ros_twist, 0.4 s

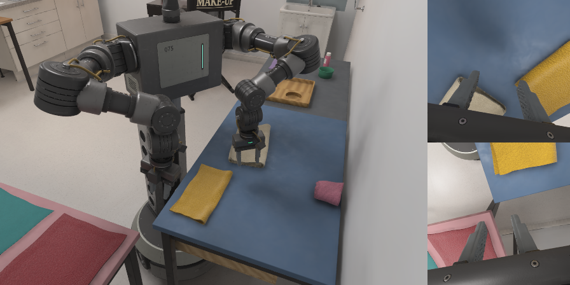R 435 -288 979, -11 -7 -99, 86 49 -13, 38. L 430 85 925, 2 8 -100, -43 -90 -8, 59. Base. Camera 1080 -565 1668, -65 48 -59, 59 81 2

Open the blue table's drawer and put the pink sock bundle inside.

right_twist: {linear: {x: 0.000, y: -0.001, z: 0.001}, angular: {x: 0.00, y: 0.00, z: 0.00}}
right_gripper: {position: 0.038}
left_twist: {linear: {x: 0.198, y: 0.139, z: 0.011}, angular: {x: 0.14, y: -0.28, z: 0.79}}
left_gripper: {position: 0.064}
cmd_vel: {linear: {x: 0.000, y: 0.000}, angular: {z: 0.000}}
